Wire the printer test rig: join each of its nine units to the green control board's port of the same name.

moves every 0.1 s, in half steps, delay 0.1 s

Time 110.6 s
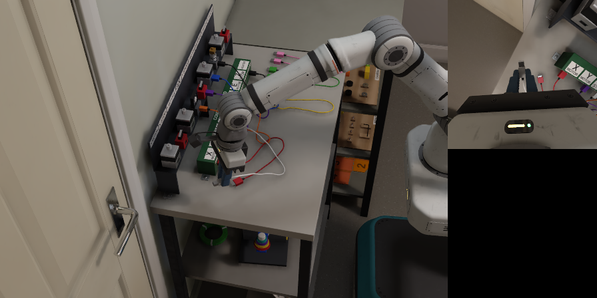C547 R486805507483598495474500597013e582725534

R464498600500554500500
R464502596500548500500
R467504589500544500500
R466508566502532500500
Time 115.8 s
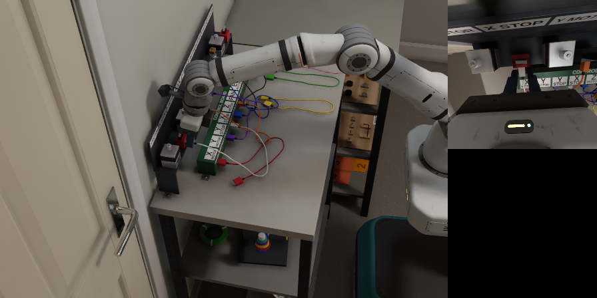C547 R466803537482598504524500597025e569736543

R557484565500498500500
R567490580
R572496587
R572498589500498498500
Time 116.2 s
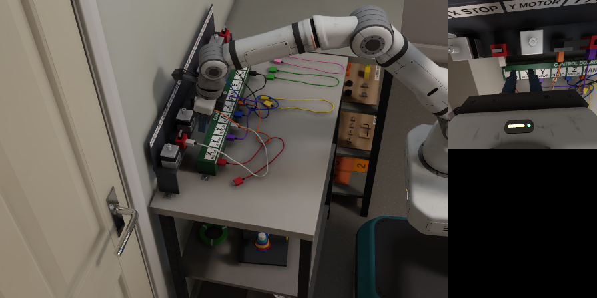C547 R478801551481598504523500597025e581724550

R572498587
R572498587
R574496587500498500500
R572496587
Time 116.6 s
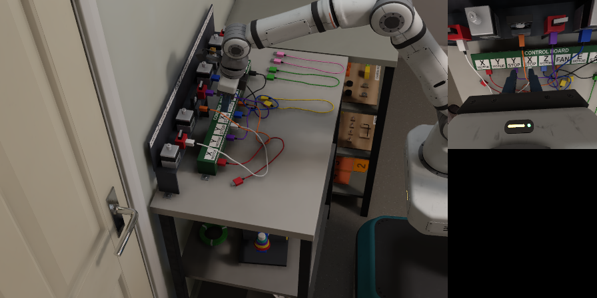C547 R493801570482598504522500598025e593716557

R572500587500498498500
R572504587
R568516587500498498500
R565534582
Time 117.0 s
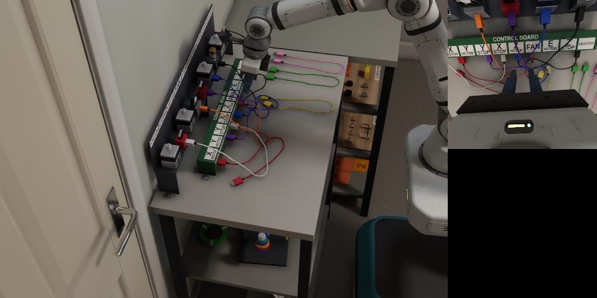C547 R508801588482598503520500598025e602712563

R556550571
R546556558502498498500
R531548542
R519534526
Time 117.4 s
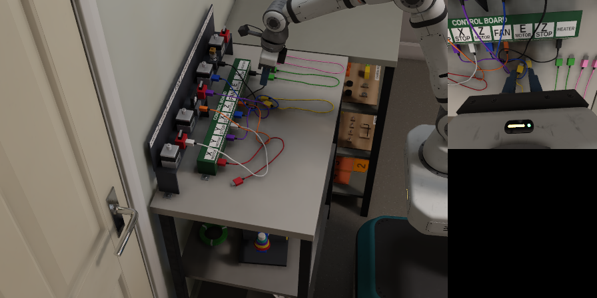C547 R518811602483598503519500598025e604712567

R511518513
R505506505500500500500
hold
hold
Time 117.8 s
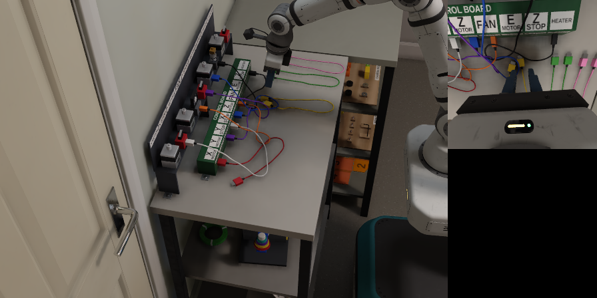C547 R520815604483598503519500598025e603713568

R502498498500500500497
R513500491
R528502483500500500497
R550504470500502500500
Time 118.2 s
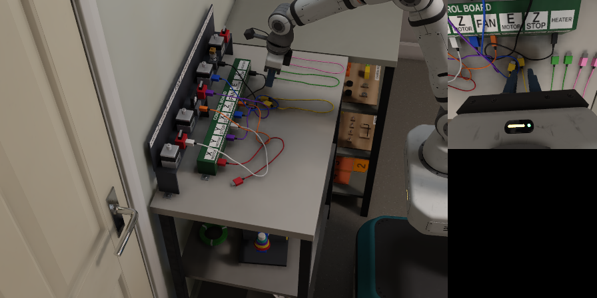C547 R522815603483598503519500598019e606711567

R569506458500502500497
R580506451500502500500
R578510451500502500497
R556530466
